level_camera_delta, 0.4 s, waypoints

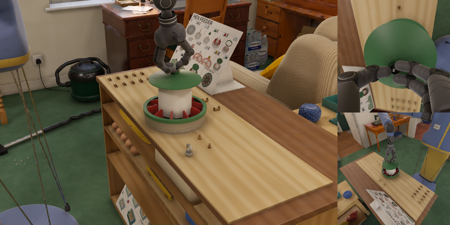R 19 490 1307, 13 97 19, -92 18 -34, 4, tips 0 -17 159, 15 11 160, -15 9 159. Base. Camera 706, 0 46 89, 100 1 0

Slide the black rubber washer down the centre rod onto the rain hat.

R500502500500500500496t500504498i500498500m500498499 B500500500
